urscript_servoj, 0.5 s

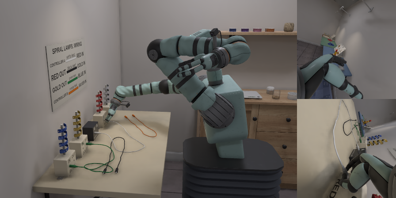R joints 67 62 -57 54 143 -68 -90, 652 -359 33, 46 -1 -89, 1 100 0, 2, tips 14 27 90, 15 48 91, 6 37 56. L joints 141 18 36 143 -23 -163 55, 216 379 508, 95 -5 -30, -4 -100 4, 81, tips 13 10 103, 18 -89 104, 3 -89 105. Torso joints 186. Base. Camera 222 1227 659, 10 -95 -28, -99 -11 0
servoj([1.1774, 1.0774, -0.9995, 0.9474, 2.4954, -1.1806, -1.5781]) # right
rq_move(248) # right
set_thumb([0.014, 0.027, 0.090]) # right
set_index([0.015, 0.048, 0.091]) # right
set_middle([0.006, 0.037, 0.056]) # right
servoj([2.4573, 0.3096, 0.6257, 2.5022, -0.4059, -2.8479, 0.9519]) # left
rq_move(0) # left
set_thumb([0.013, 0.010, 0.103]) # left
set_index([0.018, -0.089, 0.104]) # left
set_middle([0.003, -0.089, 0.105]) # left
set_torso([0.186])
set_base([0.000, 0.000, 0.0000])

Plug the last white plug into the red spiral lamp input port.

servoj([1.1924, 1.0519, -0.9976, 0.8981, 2.4982, -1.2014, -1.5875]) # right
rq_move(255) # right
set_thumb([0.015, 0.030, 0.089]) # right
set_index([0.016, 0.045, 0.090]) # right
servoj([2.4550, 0.3079, 0.6265, 2.5028, -0.4056, -2.8468, 0.9527]) # left
